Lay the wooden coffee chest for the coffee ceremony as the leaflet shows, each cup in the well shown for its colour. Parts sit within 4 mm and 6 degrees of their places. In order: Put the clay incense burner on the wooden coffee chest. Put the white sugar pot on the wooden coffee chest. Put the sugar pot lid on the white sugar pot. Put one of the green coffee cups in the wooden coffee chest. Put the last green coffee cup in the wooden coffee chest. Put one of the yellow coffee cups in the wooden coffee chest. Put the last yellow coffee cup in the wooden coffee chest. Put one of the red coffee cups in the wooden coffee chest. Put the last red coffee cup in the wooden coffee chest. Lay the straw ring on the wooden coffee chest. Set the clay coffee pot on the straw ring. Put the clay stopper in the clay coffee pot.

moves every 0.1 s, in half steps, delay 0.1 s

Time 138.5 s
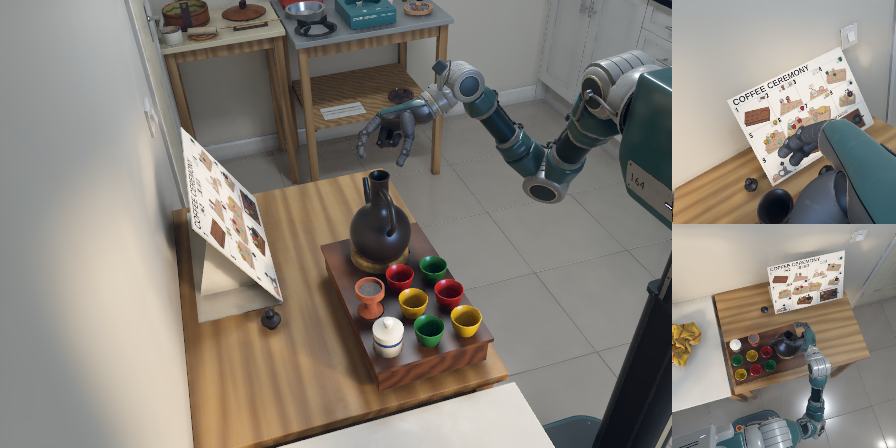C539 R514661508461562432413499549070t515504624i524589626m506589626r490539564l479539559e609696529

R504494498
Rr500501501
Rr500501501
Ri500501500m500499499
Rt501496500i498506500m499484495
Rt501490500i495511499m499468481
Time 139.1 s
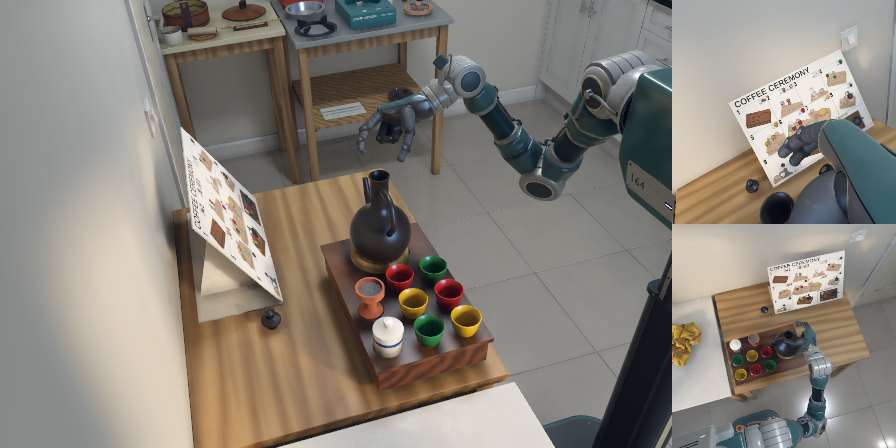C539 R514661508461562432413499549070t515503624i523591626m506586624r490540566l478539559e608696529

Rt500486499i493514498m500458459
Rt500488499i494511498m501470456
hold
Rt500497499
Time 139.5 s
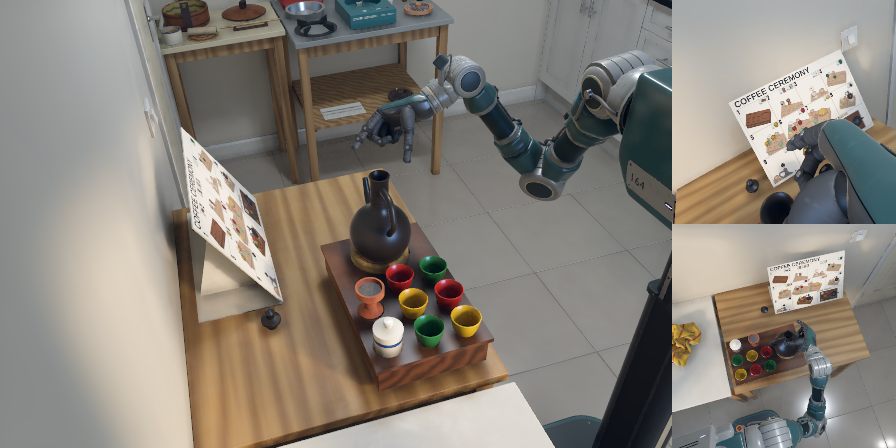C539 R514661508461562432413499549071t515489623i516606624m506544579r490540566l478539559e608696529

Ri499500500m500500496
Rt500502501i499499500
R496494490500502500500t500510502i499494502
R490486476500504498500t500516502i500489502
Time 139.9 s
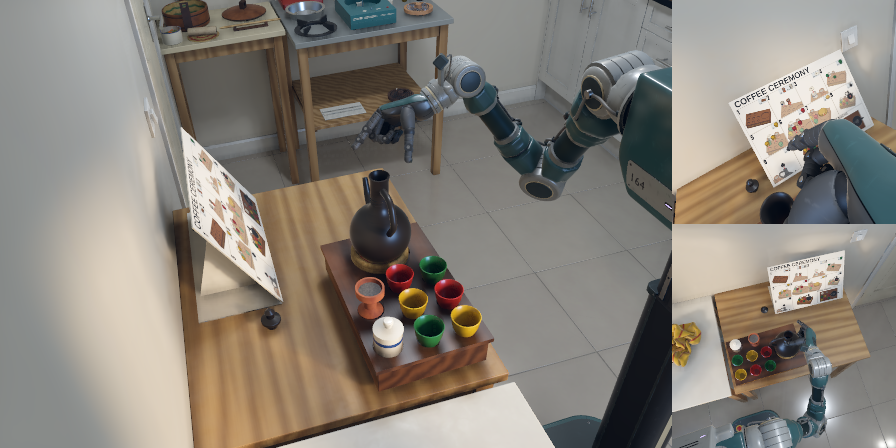C539 R514660507461562432413500550069t515490624i515604624m506544575r490540566l478539559e608696529

R475488452502506498500t500512500i500486501
R461498430502510496500t500508500i500488500
R449512415504516494500i500490500
R443522409504520494500i500489500
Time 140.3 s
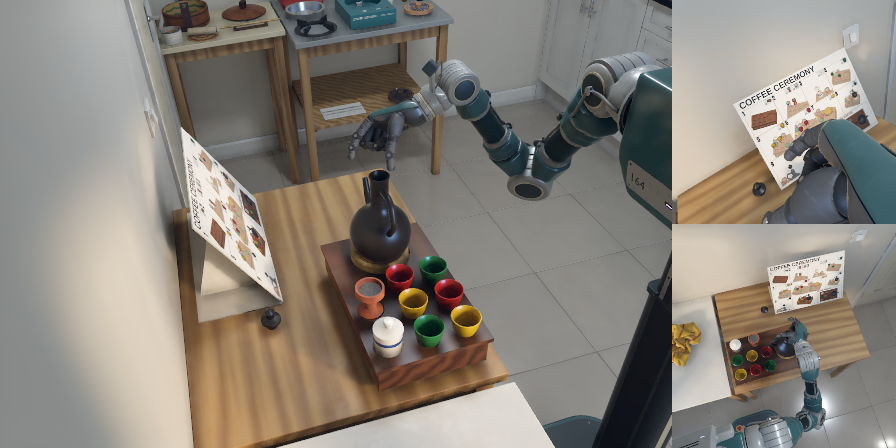C539 R506661494458564436417502556047t515505627i515588625m506544575r490540566l478539559e597695527

R439530411504522494500t500500498i500490500
R439538415504524492500t500506499i500497500
R437542419506526492500t500510500i500497500
R437548421506528492500t500510500
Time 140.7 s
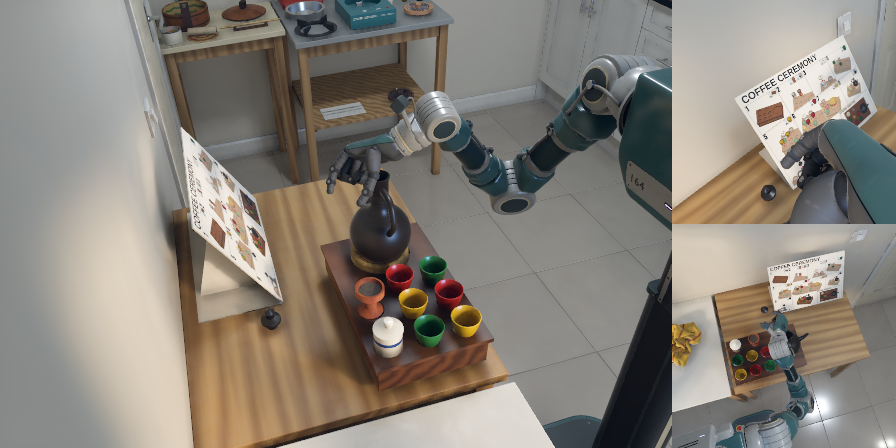C539 R489670475450569448430504572036t515511625i515580626m506544575r490540566l478539559e583696513

R435552427506530490500t500501500i500493499m500500499
R435558433506532490500t500499500i500499500
R435562441508536490500t500499500i500499500
R437566447508536488500t500507499i500495499m500500499r500500499e451476437
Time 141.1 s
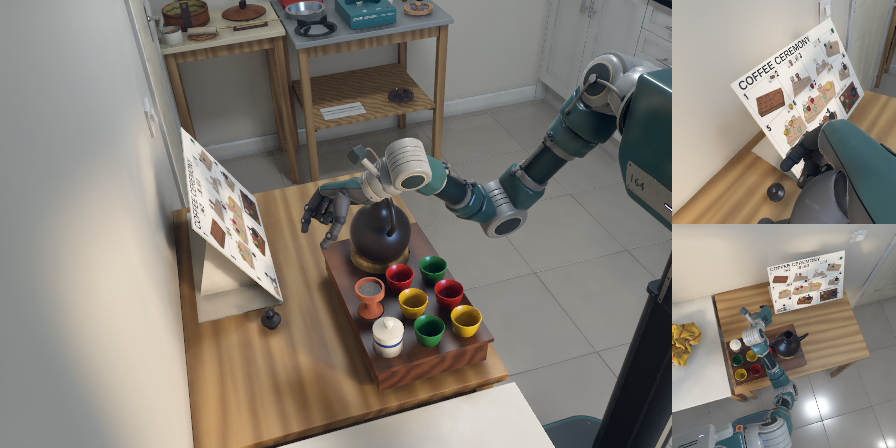C539 R475683462445575464450505587034t515512625i515577625m506544574r490540566l478539559e573695495

R440570459508536488500t500502500i500501500m500500501r499500500e446466459
R442572475508536488500t500502500m500500501r499500500e442458475
R448574489506536488500r500500501e442454479
R452576505506536488500e452456467
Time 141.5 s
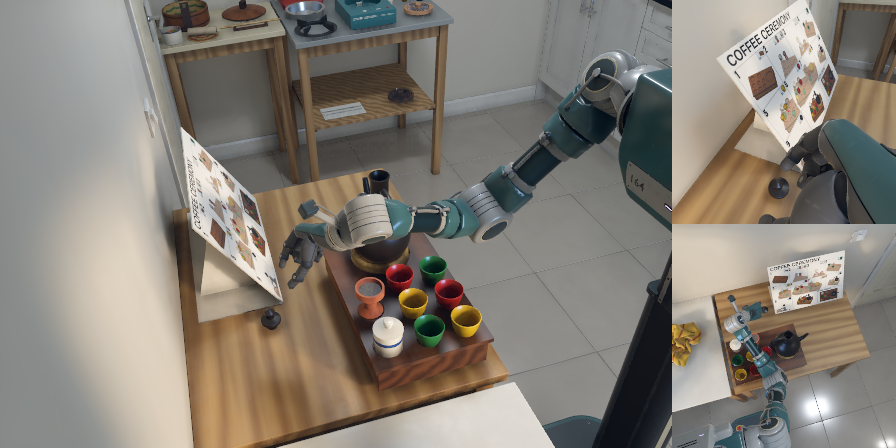C539 R462700458445582483476504597031t515515625i515578625m506544574r490540566l478539559e561687488

R460582520506536488500e464464456
R468586534506534490500
R478584546506528492500
R489576548504520494500
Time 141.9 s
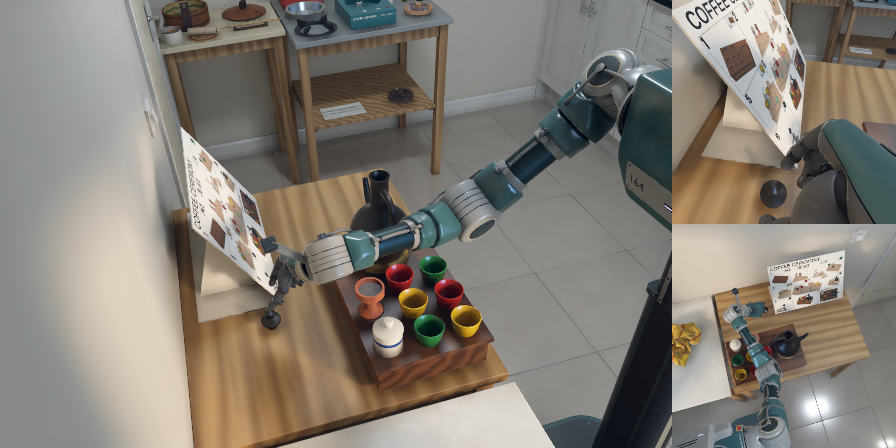C539 R455716466448586497497501600031t515515625i515578625m506544574r490540566l478539559e555680480

R496562540502512496500
R498548522
R500528508
R502510500
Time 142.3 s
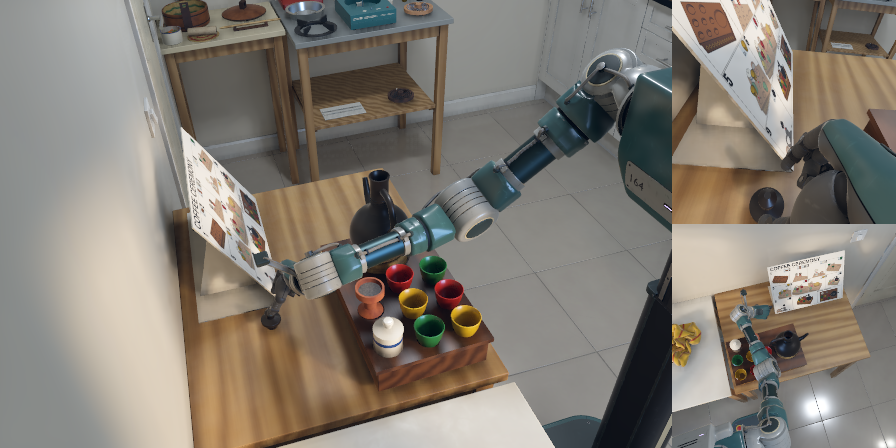C539 R454727472450587501502500600031t515515625i515578625m506544574r490540566l478539559e554679479

hold
hold
R502500500t500502500i500499500
R498516500t500507500i500494500
R494532500t500513500i500488500
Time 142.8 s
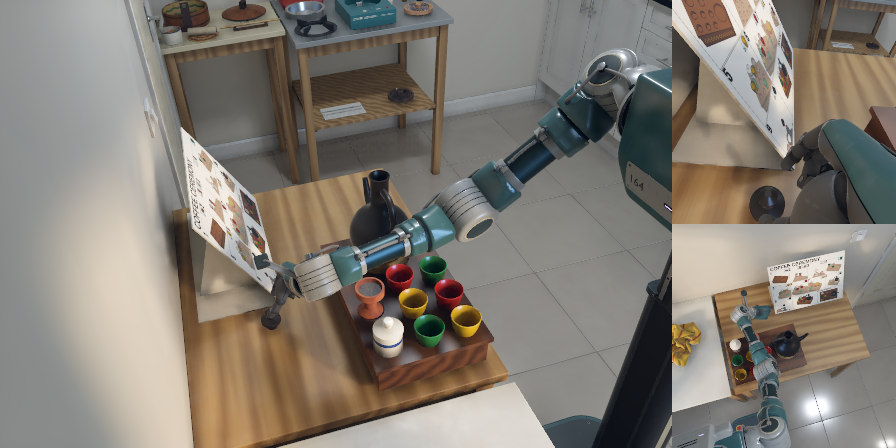C539 R453728472450586501502500600029t515517625i515577625m506544574r490540566l478539559e554679478

R494536498t500512500i500488500
R496530498t500512500i500488500
R498516500t500511500i501489500
Rt500503499i500496499m500500499r500500499
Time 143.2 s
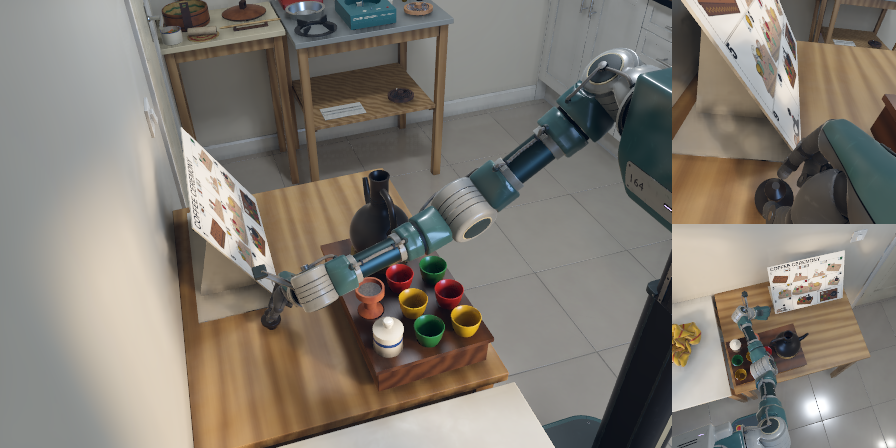C539 R452735472450587501502500600008t515530625i515563626m506544574r490540566l478539559e552676475

Rt501506498i501493498m500500497r500500497l501500499
Rt501510496i501489496l501500497
Rm500500497r500500497
Rt501512497i502489497m500500497r500500497
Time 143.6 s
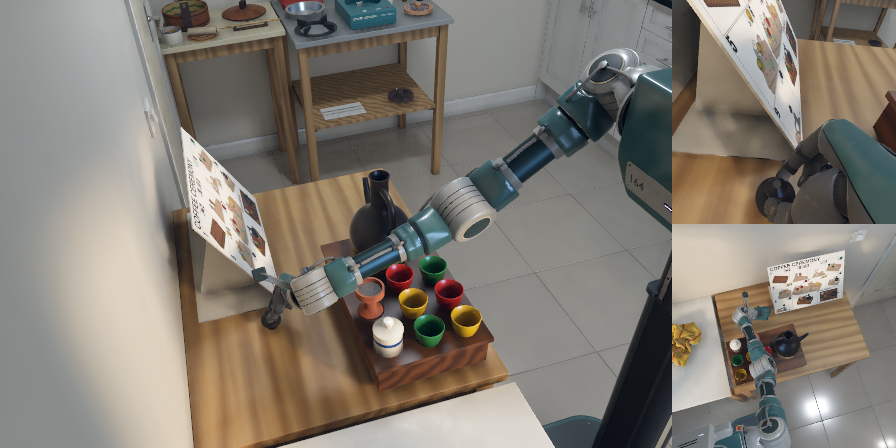C539 R452735472450587501502500600007t515531624i515562625m506544572r490540564l479540557e552676475

Rt501511497m500500497r500500497l500500498
Rm500500497r500500497l500500498
R504494498m500500497r500500497l500501498
R508486496
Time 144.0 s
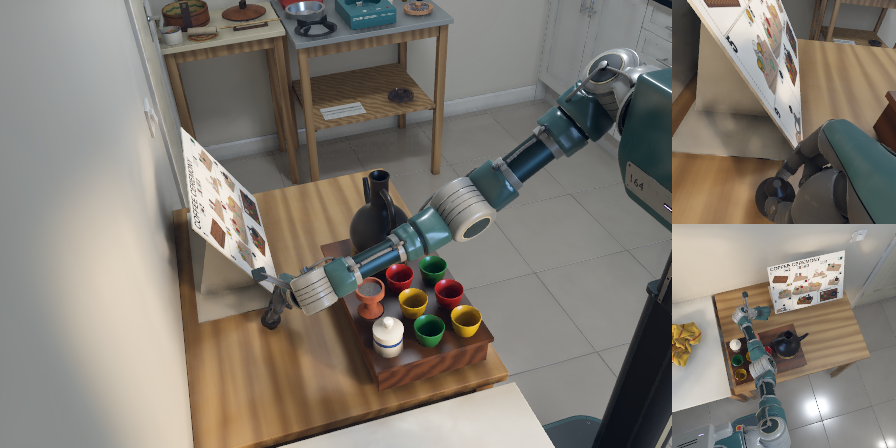C539 R452735472450587501502500600007t515531624i516562626m506544568r490540560l479540554e552676475

R512474492500498500500m500500497r500501497l500501498
R524460486500492500500
R536450480500486500500m500500497l500501498
R552440475500480500500e536544546
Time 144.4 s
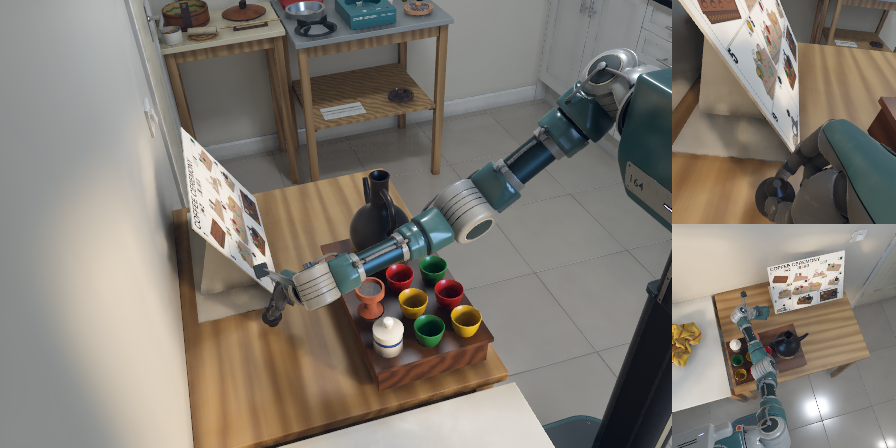C539 R455729469450587499498500600007t515531624i516562626m506544565r490541558l478541553e557682480

R564432473500474500500m500501498r500501499l500501499
R570428479502468500500
R570426483500464500500
R568426491500464500500m500500499r499501499l500500499
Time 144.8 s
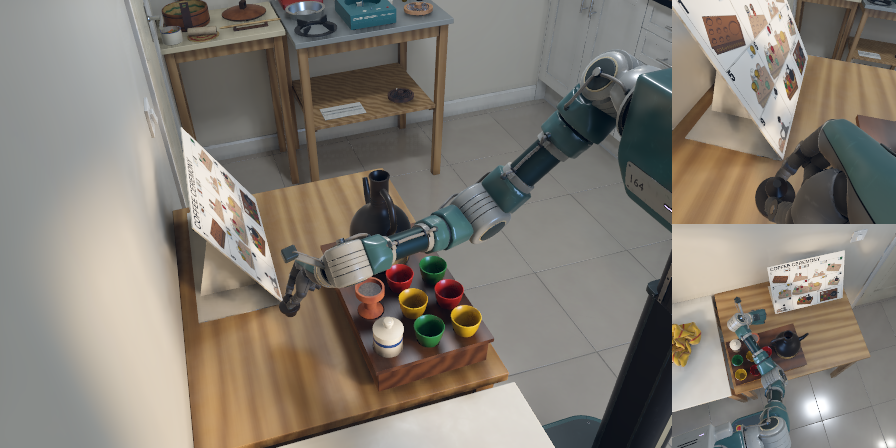C539 R470713464452587487474500597007t515531624i516562626m506545563r490542557l478542551e566691492

R566428499500464500500e527510566
R562430503500462500500e521502570
R558432509500462500500
R556432513500462500500
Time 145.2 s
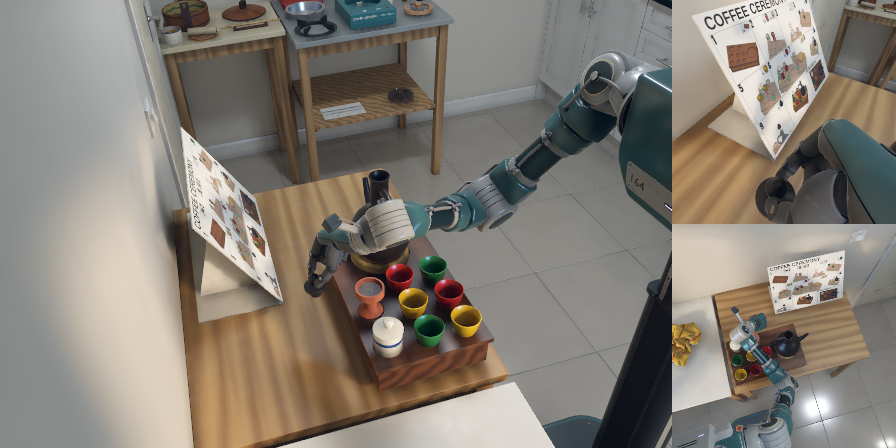C539 R483698464457587475450500586007t515531624i516562626m506545562r490542556l478542551e572692506

R554432517500462500500
R552432521500462500500
R548434525500464500500e511478570
R546436532500464500500
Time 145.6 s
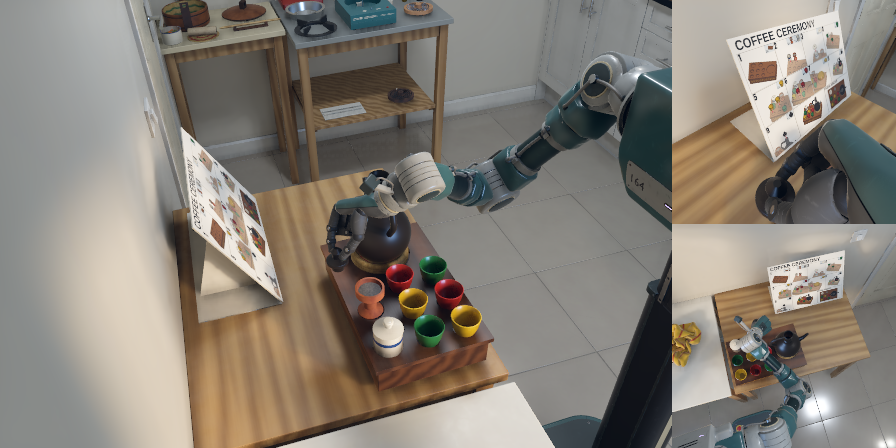C539 R493685467464587465430500572007t515531624i516562626m506545562r490542556l478542551e575689519

R544436536500462500500
R542436540500462500500
R540436542500462500500
R537440548500464500500
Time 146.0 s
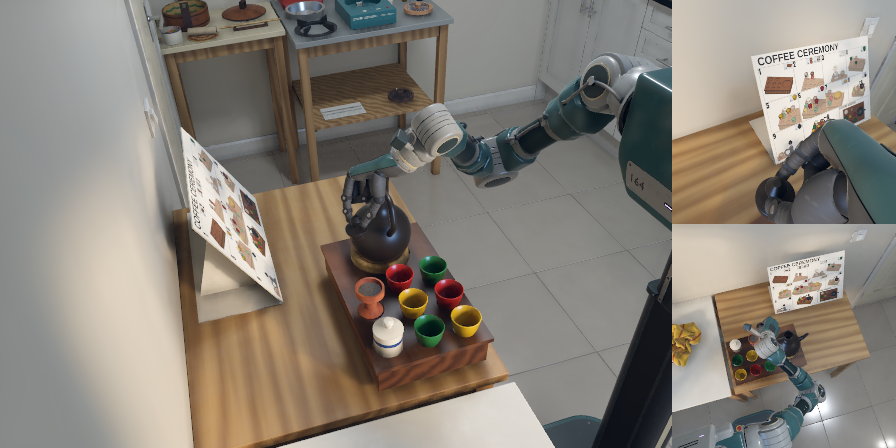C539 R504671476477587456412500547007t515531624i516562626m506545562r490542556l478542551e579683533

R535440552500464500500
R533444558500464500500
R529448564498464500500
R521458568498466500500
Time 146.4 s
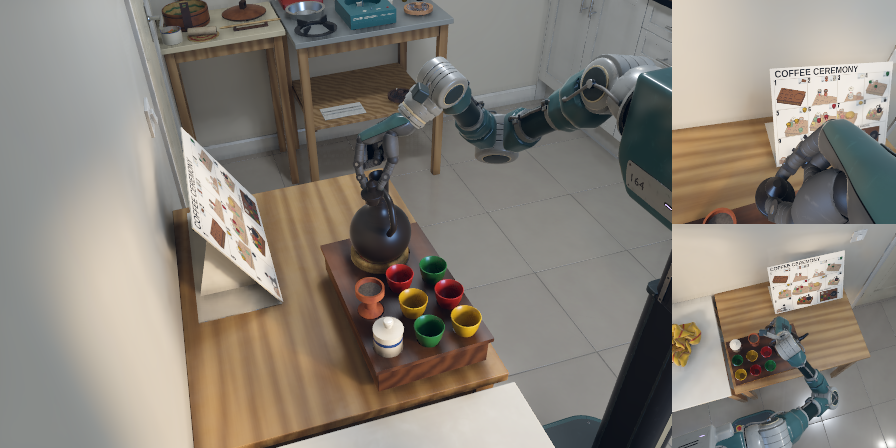C539 R510659489489587451403500523007t515531624i516562626m506545562r490542556l478542551e584677544

R515470568500470500500
R509488560500476500500
R505504550500482500500
R502518532500490500500
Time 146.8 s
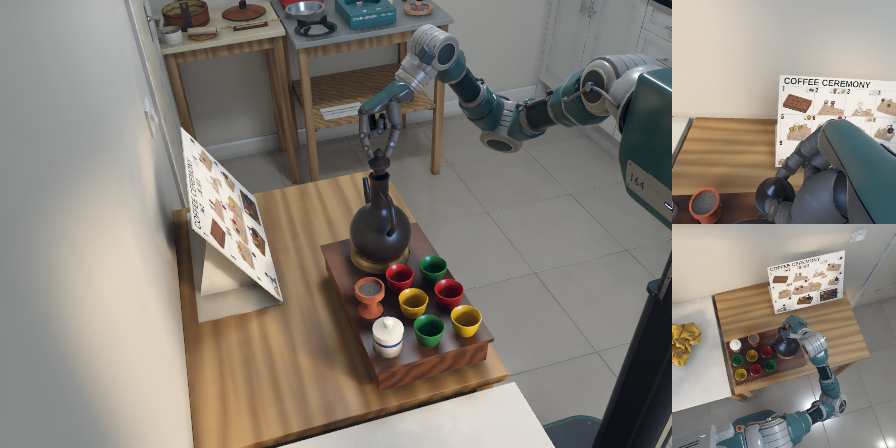C539 R512655501497586450400500505007t515531624i516562626m506545562r490542556l478542551e589675548

R500522514
R502514502t502511497i501488496r500501500
R504504498502500500500
hold
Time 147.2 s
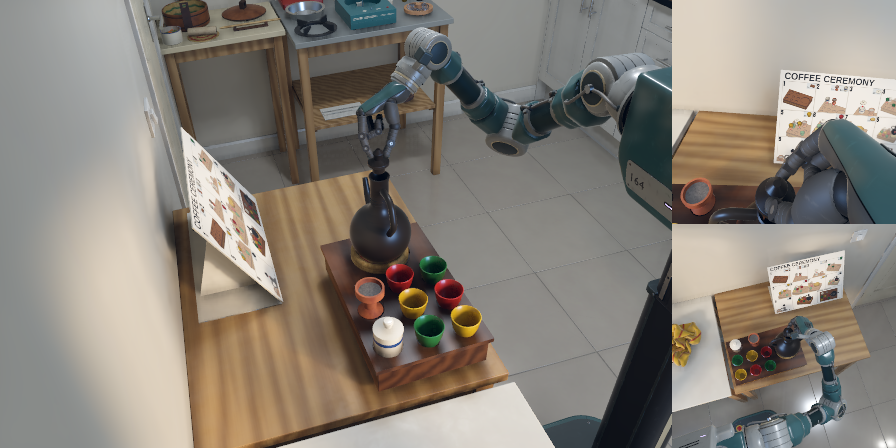C539 R512659504499587450400500502007t516531624i515561625m506545562r490543556l478542551e591677547

hold
R502500500
R502502500
R502504500
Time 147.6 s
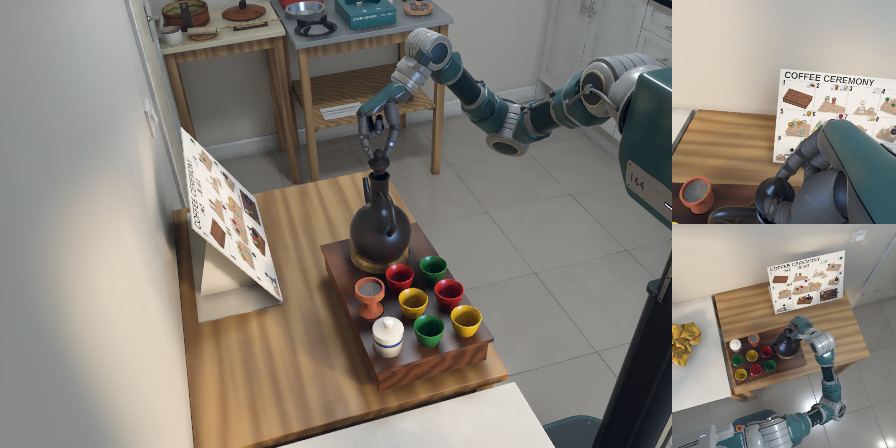C539 R512659504499587450400500502007t516531624i515561625m506545562r490543556l478542551e592677547

R504506498
R504508498
R502510498
R502510498
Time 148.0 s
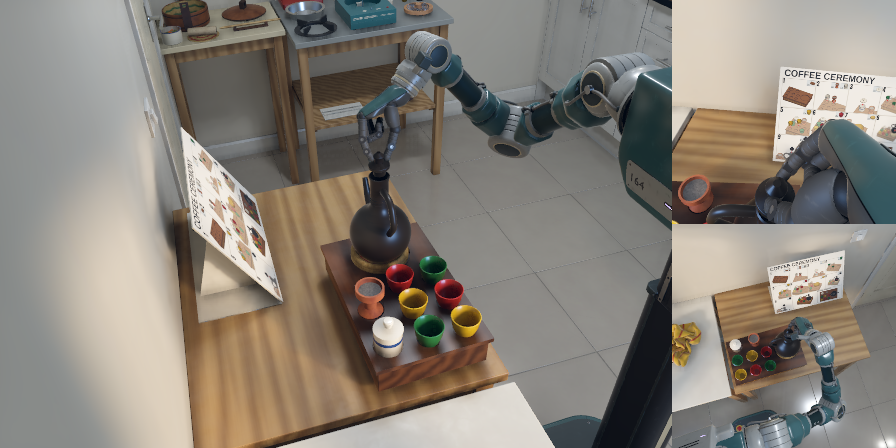C539 R512661504499587450400500502007t516531624i515561625m506545562r490543556l478542551e593678547

R504510498
R504508498
R504508498
R502510498
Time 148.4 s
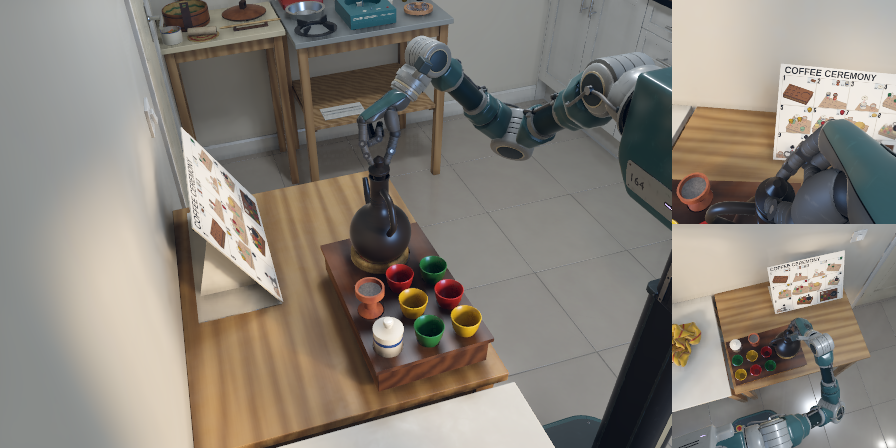C539 R512664504499587450400500502007t516531624i515561625m506545562r490543556l478542551e594680546

R502510498
R502510498
R504510498
R504510498
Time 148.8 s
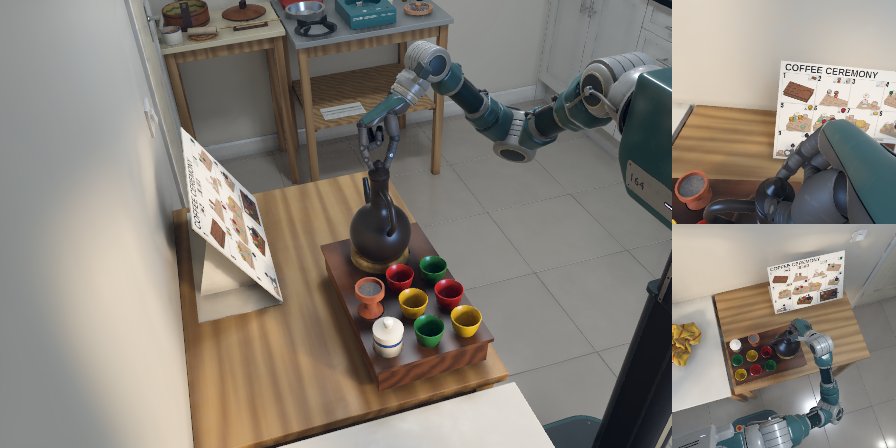C539 R512666504499587450400500502007t516531624i515561625m506545562r490543556l478542551e596681545

hold
R502498498
R502498498
Rt500511497
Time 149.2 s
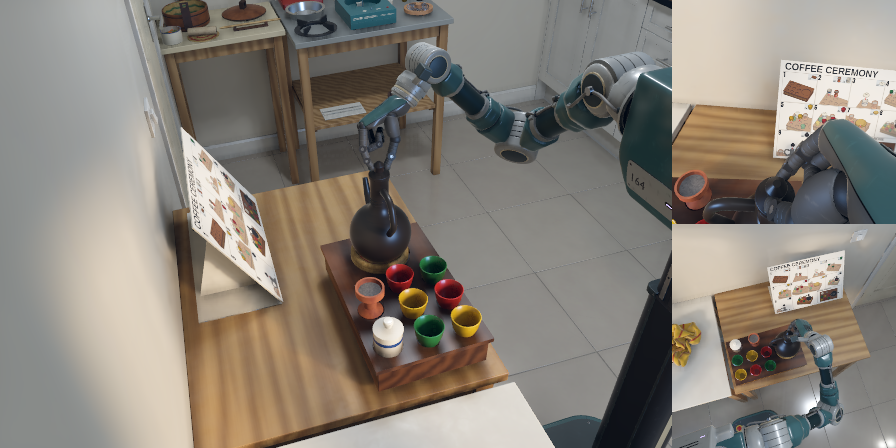C539 R512666504499587450400500502007t516531624i515561625m506545562r490543556l478542551e596681545

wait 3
Rt500508498i501492498
R502498498t500503499i500497499
Rt500499500i500501500
Rt500499500i500501500
R504498498t500498500i500502500
R504496500t500498500i500502500
R504486510498504500500t500494500i500506500m500500502r500499501l500499501
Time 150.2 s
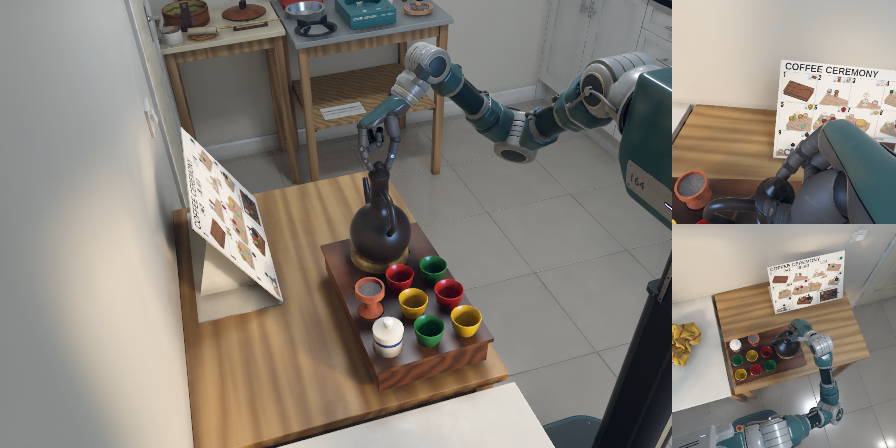C539 R512666504499587450400500502011t516528624i515564625m506545562r490543556l478542551e596681545

R504478522498512502500t500490500i500511500r500499502
R506476536496522504500t500485500i500516500m500499507r500498506l501498505
R510480546496530506500t500483500i500518500m500500506r500499504l501499504
R511484554494534506500t500482500i500518500m500500506l501499506
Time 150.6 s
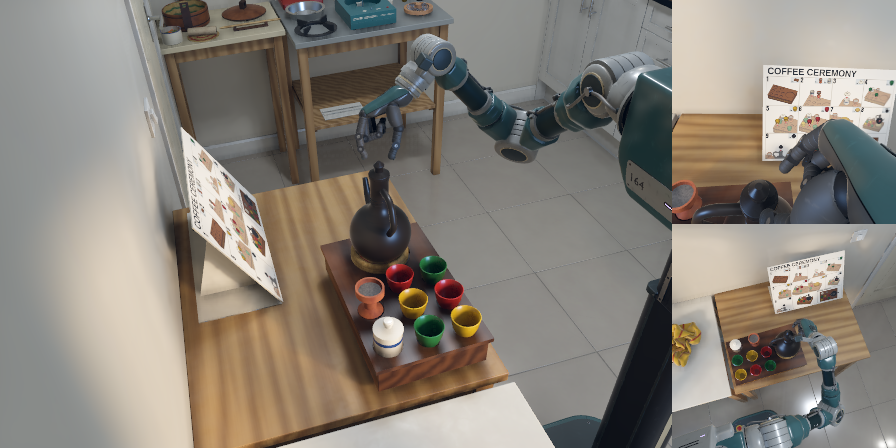C539 R513661513487585449402497520037t515511625i515583626m506544569r490541561l478540555e598682545

R511486558494536506500t500481500i500518500m500500505r500498503
R509490560494538506500t500482499i500517499m500499504r500498503l501499504
R509494558494538506500t500485498i500514498m500499503r500499503l500500502
R511496556494538506500r500500502
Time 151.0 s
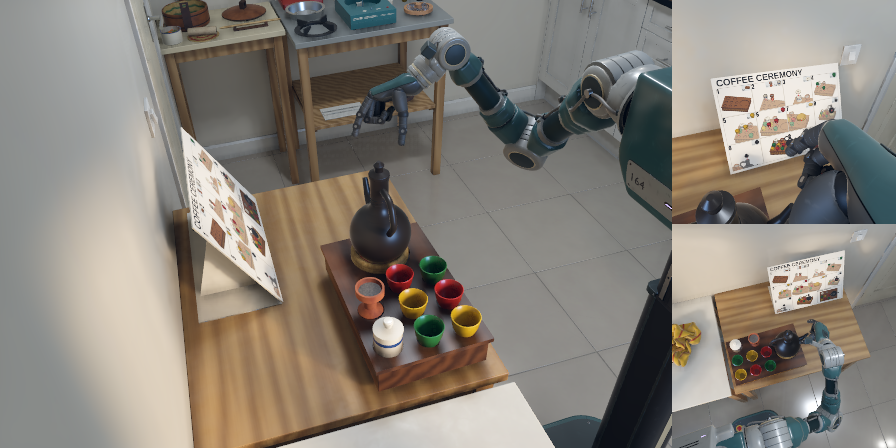C539 R514659525471582450410495543066t515492624i515602625m506544573r490539564l479539559e603686543

R511496556494538506500i500504499
R509498558496538506500r500501502
R509500558496538506500
R509500556494538508500
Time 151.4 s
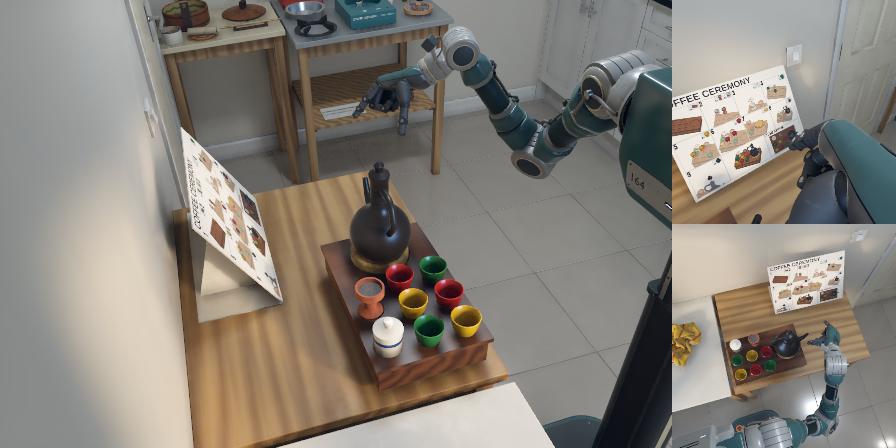C539 R515659539452577458428493569072t515488623i515606624m506544574r490540566l478539559e607689539

R509500556494538508500
R509502556494538506500
R509504556494538506500
R509504556494538506500
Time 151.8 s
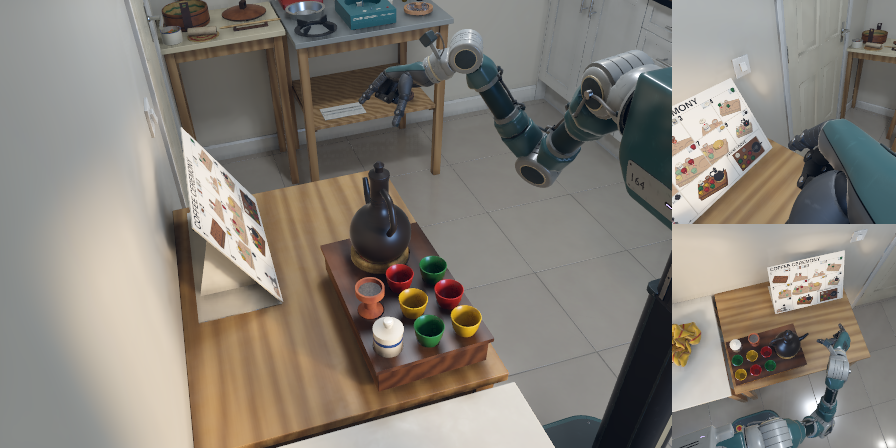C539 R516659552438573470451494587072t515488623i515606624m506544574r490540566l478539559e608692535

R507504558494538506500
R507506558496540506500
R507510558496540506500
R507510558494538506500
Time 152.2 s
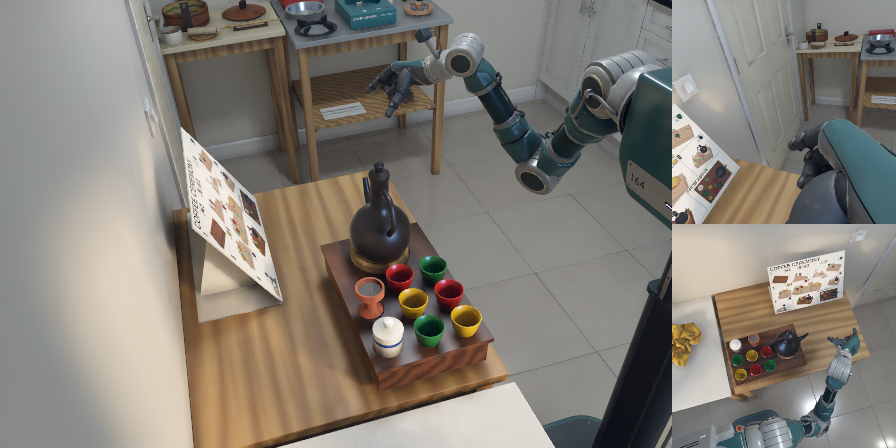C539 R516661564429569484474496597072t515488623i515606624m506544574r490540566l478539559e607694532

R507512560494538506500
R507514558494536506500
R507516552496530506500e494504492
R504518544498522504500
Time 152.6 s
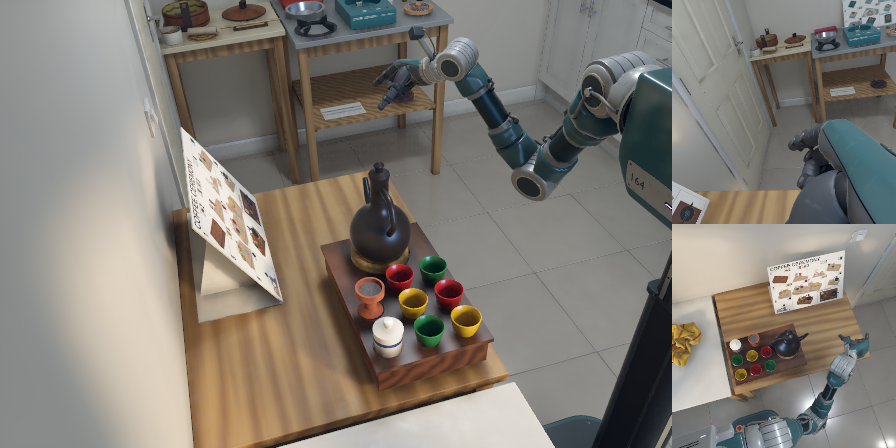C539 R517664579424565501501500600072t515488623i515606624m506544574r490540566l478539559e605696529

R504518534498514502500
R504510516500508502500
R504502504
hold
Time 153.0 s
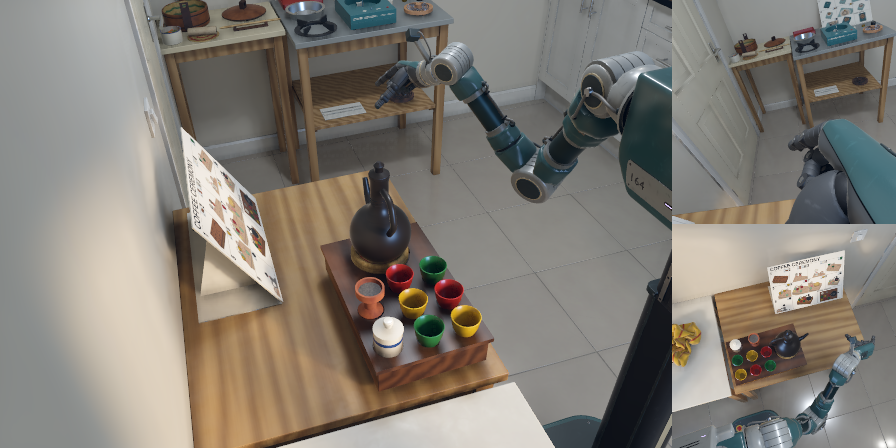C539 R517666583424564505506500600072t515488623i515606624m506544574r490540566l478539559e605696528

hold
hold
hold
hold
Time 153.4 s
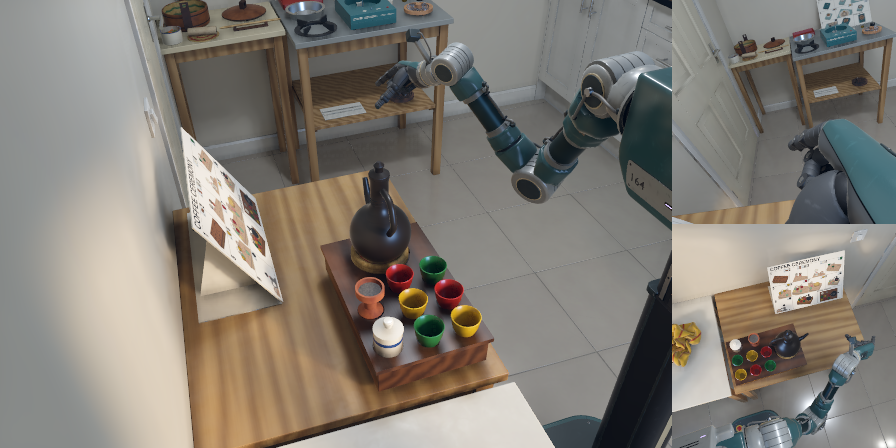C539 R518666583424564505506500600072t515488623i515606624m506544574r490540566l478539559e605696528

hold
hold
hold
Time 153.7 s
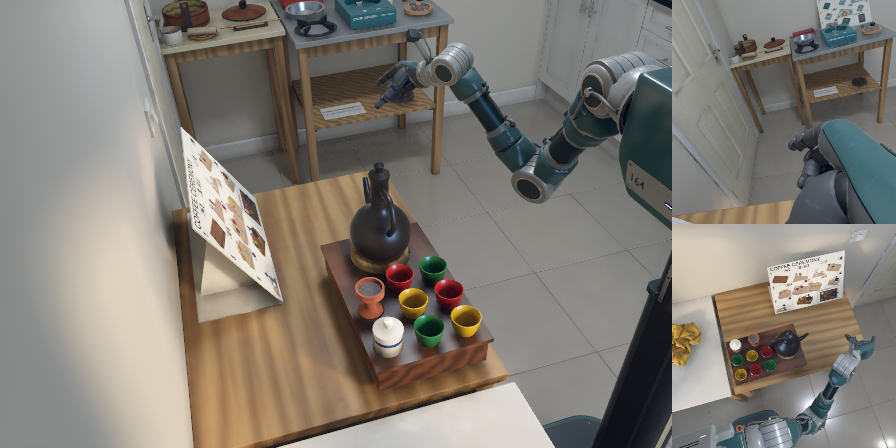C539 R518666583424564505506500600072t515488623i515606624m506544574r490540566l478539559e605696528

hold
hold
hold
hold
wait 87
done
